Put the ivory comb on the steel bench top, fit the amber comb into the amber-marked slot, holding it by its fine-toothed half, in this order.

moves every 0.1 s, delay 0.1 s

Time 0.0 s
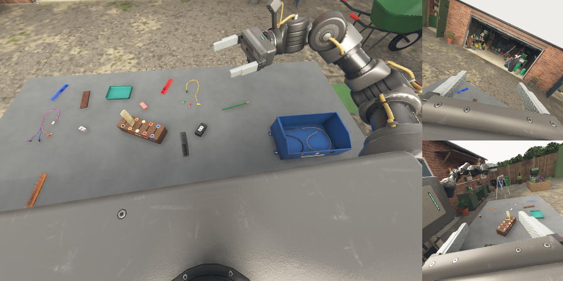C564 R509563342407511466466498594110e620573320 L358528310466507594591480535110e356519185

hold
B499500503
B498500512
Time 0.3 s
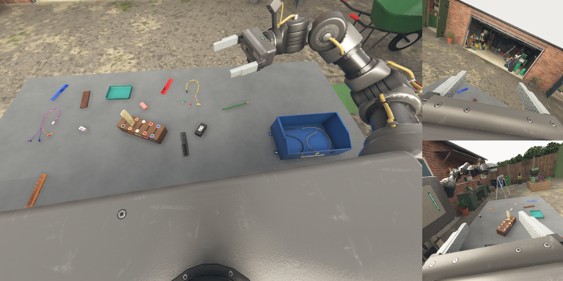C564 R509563342407511466466498594110e620573320 L358528310466507594591480535110e356519185

B496500525
L499500498 B493500537
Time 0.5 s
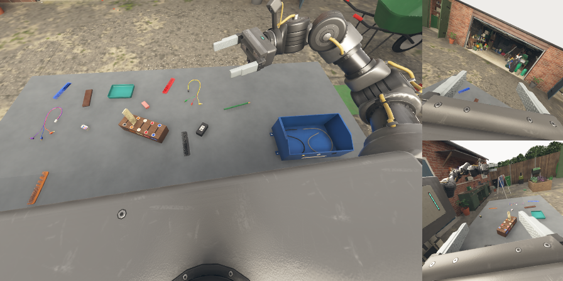C564 R509563342406510466466498594110e620573319 L358528310466508594591480535110e355519187

R498499498 L498500497e503496498 B491500547
R498499498 B489499557
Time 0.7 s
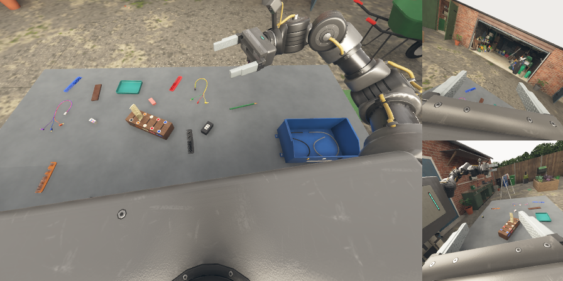C564 R509563342407510466466498594110e621573318 L358528310466508594591480535110e355519188

B488499564
L500499499 B487499570
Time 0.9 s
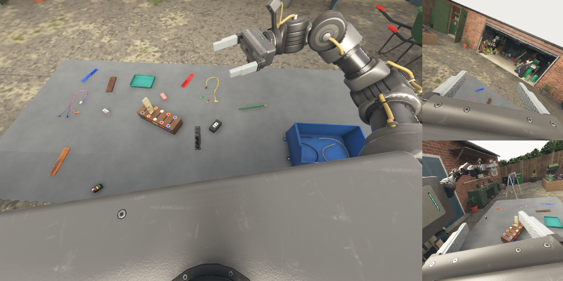C564 R508563342407511466466498594110e622573318 L358528309465508594591480535110e356518189

B486499573
L500500499 B485499575
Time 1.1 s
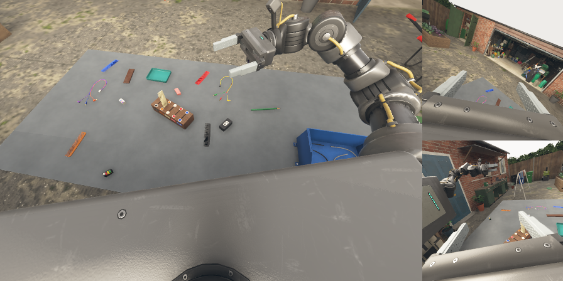C564 R508563342407511466466498594110e622573318 L358528309466507594591480535110e356518189

B485499577
R500499499 Le502495500 B486499575
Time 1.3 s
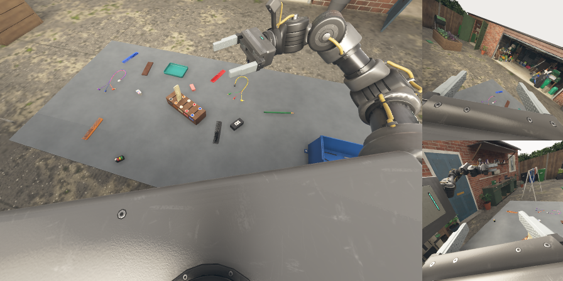C564 R508563342407511466466498594110e622573318 L358528309466507594591480535110e356518189

B487499570
B488499564
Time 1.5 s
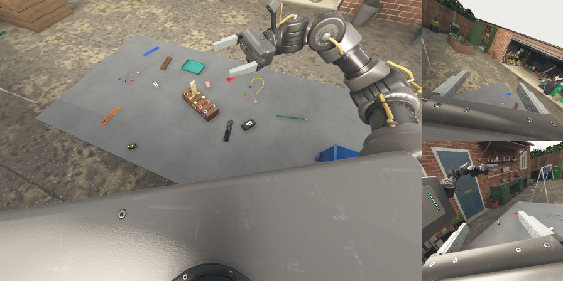C564 R508562342407511466466498594110e622573318 L358528309466507594591480535110e356518189

B489499556
B491499546
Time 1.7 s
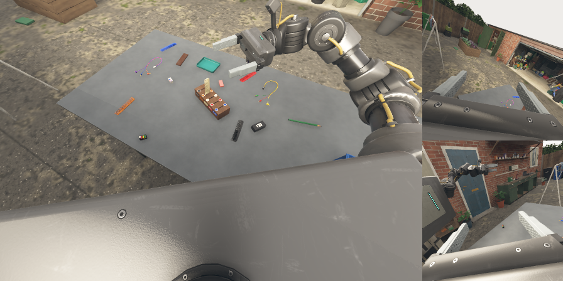C564 R508563342407511466466498594110e621573319 L358528309466507594591480535110e357517188

L501499501 B493500537
Le498503503 B495500526
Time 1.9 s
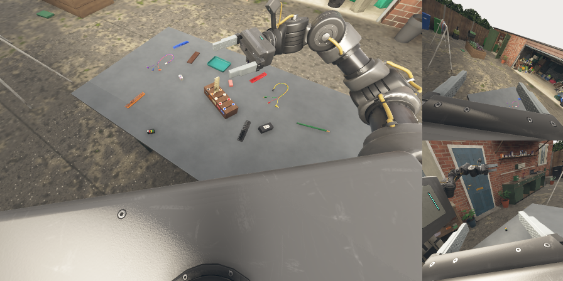C564 R508563342407511466466498594110e621573319 L358528309466507594591480535110e357517187

R502501501 L501500502 B497500514
L502501503e496506504 B498500501
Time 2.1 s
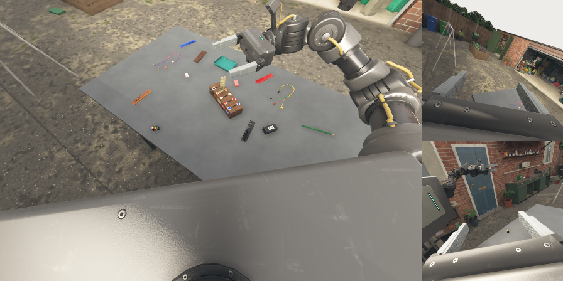C564 R508563342407511466466498594110e620573320 L358528309466507594591480535110e357518186

R502500501 L502500502 B494500488
B487500474
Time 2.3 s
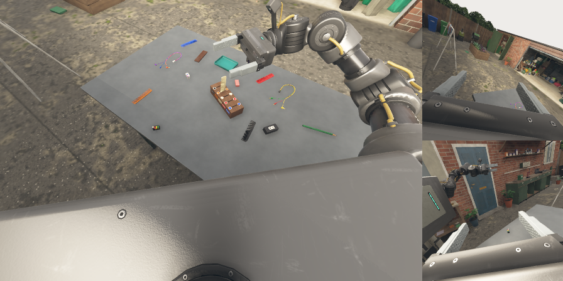C564 R509563342407511466466498594110e619573321 L359528310466507594592480535110e357519185

R502499498 L501498498 B480500461
R503498496 L502498497 B474501449
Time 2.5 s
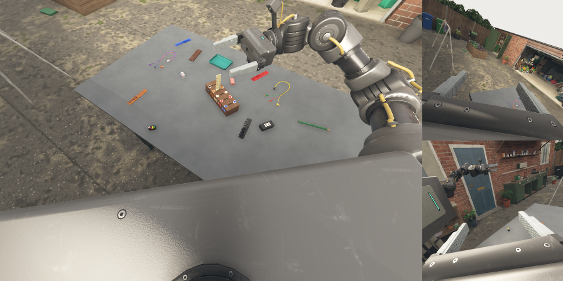C564 R509563342407511466466498594110e618572322 L358528310466508594591480535110e357519183

B469502439
L501500500 B464502432
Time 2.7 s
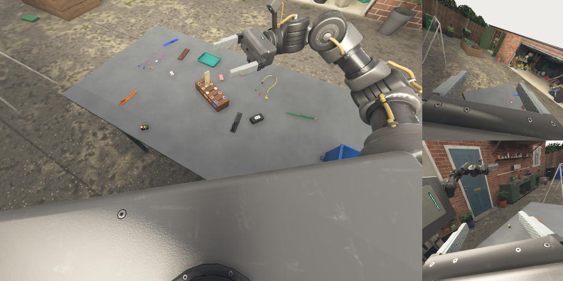C564 R509562342407511466466498594110e617573325 L358528310466508594592480535110e357519184

R501500499 L501499500 B462502430
B461503426
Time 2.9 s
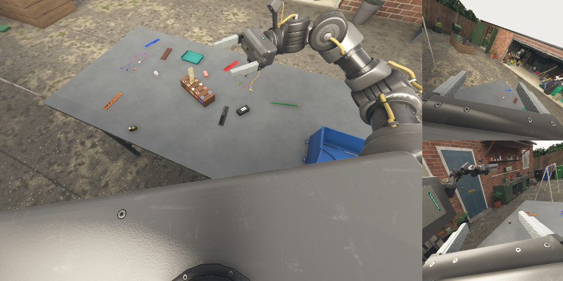C564 R509563342407510466466498594110e617572325 L359528310466508594592480535110e356519184

B460503424
L500500500 B461503428
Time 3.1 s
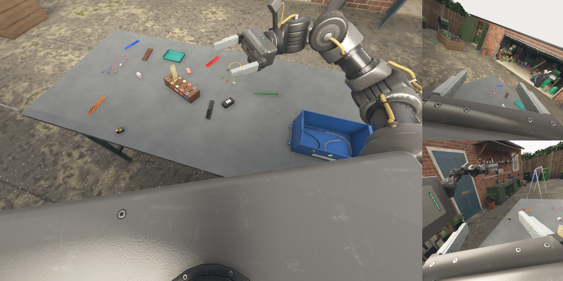C564 R509562342407511466466498594110e616573326 L359528310466507594592480535110e357519184

B464502433
B468502441
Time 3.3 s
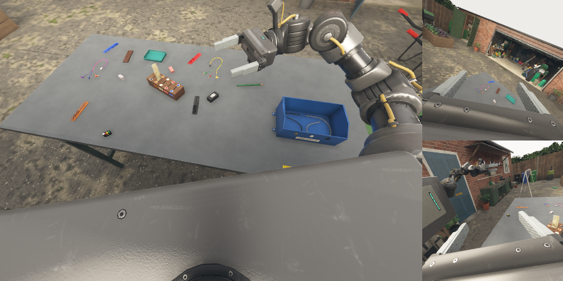C564 R509562342406510466466498594110e617573325 L359527310466507594592480535110e356519185

B472502448
R498500501 L499501500 B479501460
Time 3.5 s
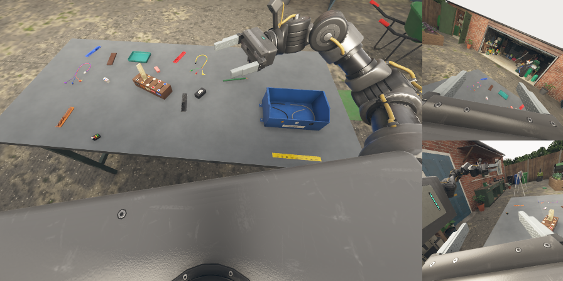C564 R509562342406511466466498594110e617573324 L359527310466507594591480535110e356519185

L499501500 B485501473
R498501502 B492501486
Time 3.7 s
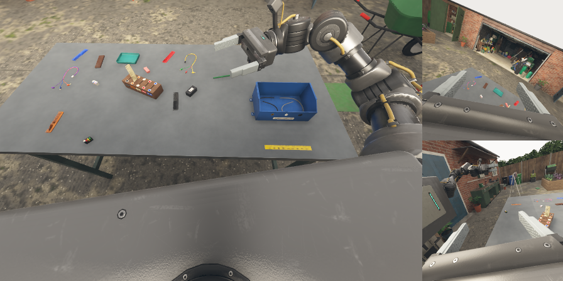C564 R509562342406510466466498594110e619573322 L359527310465507594591480535110e356519186

R497501502 L497501500
hold
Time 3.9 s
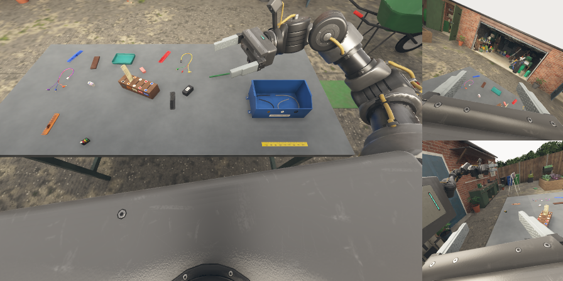C564 R509562342406511466466498594110e619573321 L358528310466507594591480535110e356519186

L499500501
hold
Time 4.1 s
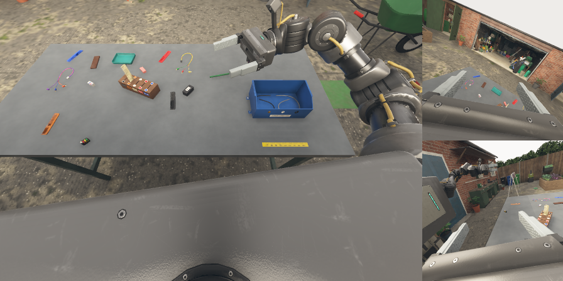C564 R509563342407511466466498594110e620573320 L358528310466507594591480535110e356519185

hold
hold
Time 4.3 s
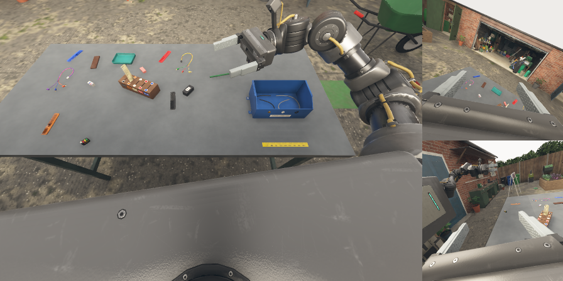C564 R509563342407511466466498594110e620573320 L358528310466507594591480535110e356519185

R500500500
R500500500
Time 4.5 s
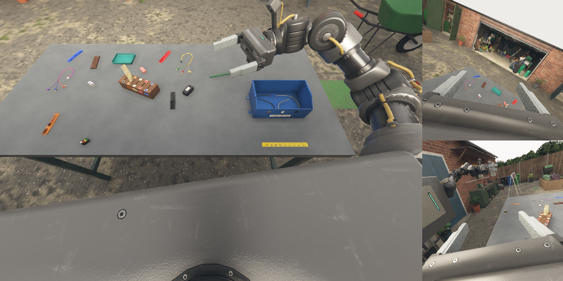C564 R508562342407511466466498594110e619573320 L358528310466507594591480535110e356519185

hold
hold
L491496510504498499497 B500500500
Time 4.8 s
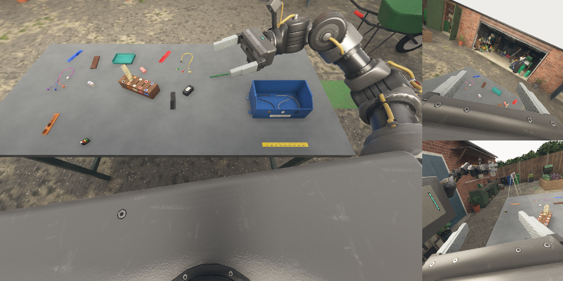C564 R509562342407511466466498594110e620573320 L358528310466507594591480535110e356519185

L479491521508495498492
L467489534511492497500
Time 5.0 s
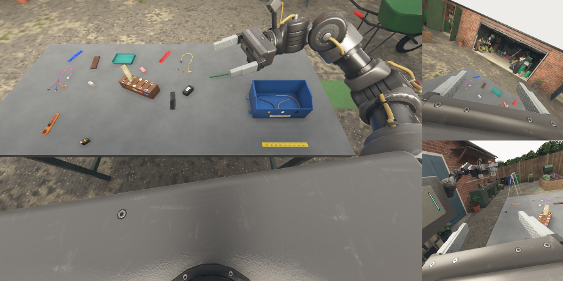C564 R509562342407510466466498594110e619573321 L357527311465505593591479536110e354520187

L459489543513490496493
L458494548513487495500
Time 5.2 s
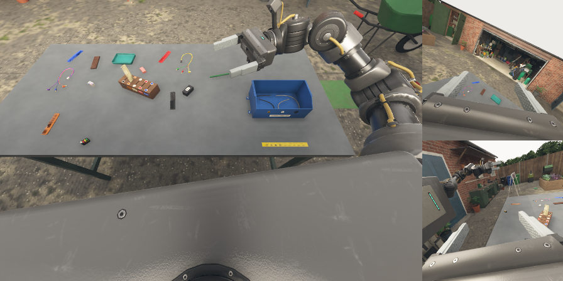C564 R509562342406511466466498594110e619573321 L350524318460499592589474539102e350526195

L462502550512485493493
L469514552508485491500
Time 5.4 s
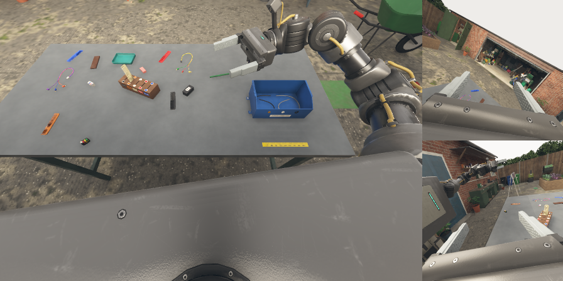C564 R509562342406511466466498594110e620573320 L341523328452492587584467543096e345535207

L477524553504485489495
L488532551500485488500
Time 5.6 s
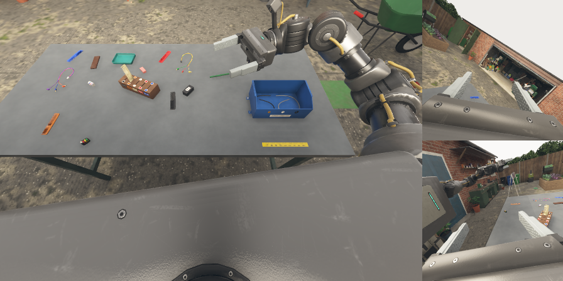C564 R509562342406511466466498594110e620573320 L334525339442491581576459550089e342546223

L498538550496486487495
L509541548493489488500
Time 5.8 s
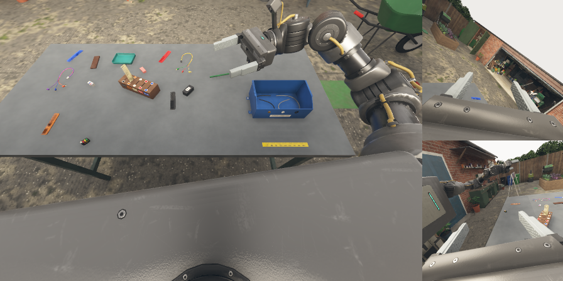C564 R509563342406511466466498594110e620573320 L331532350433496574567452558084e343557239

L518542545491491488496
L526542540490493489500
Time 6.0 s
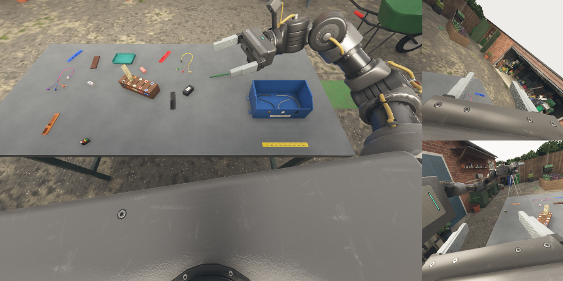C564 R509563342407511466466498594110e620573320 L332541361427507568557450565079e347564255

L533542538488494489496
L539540535486496490500
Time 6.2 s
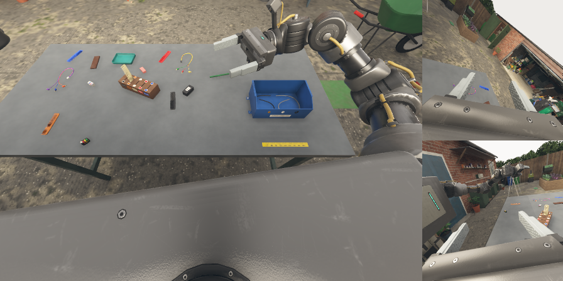C564 R509562342407511466466498594110e620573320 L337550369425518563549450572075e354570268

L545540532486497490496
L549537528486498490500
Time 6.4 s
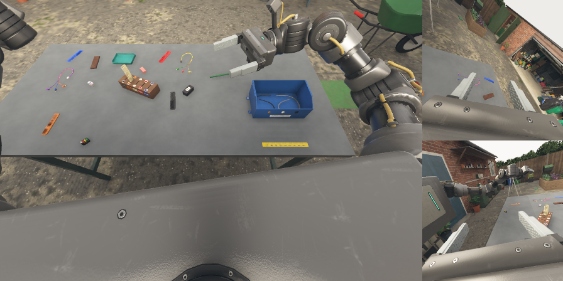C564 R509562342407511466466498594110e620573320 L345559377425530559543454578071e363575280

L552533524485499491497
L556531520484501492500
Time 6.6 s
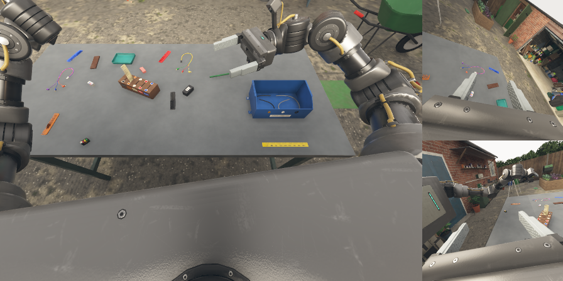C564 R509563342407511466466498594110e620573320 L354567383426541554538460583067e372579289

L557529516484502493496
L559526512484502493500
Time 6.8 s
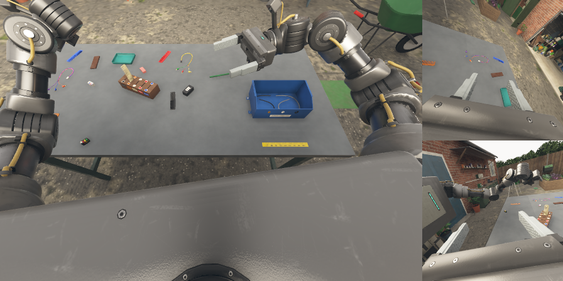C564 R509563342407511466466498594110e620573320 L366574388429551549537468587064e383581298

L561523509484503493497
L563521505484504494500
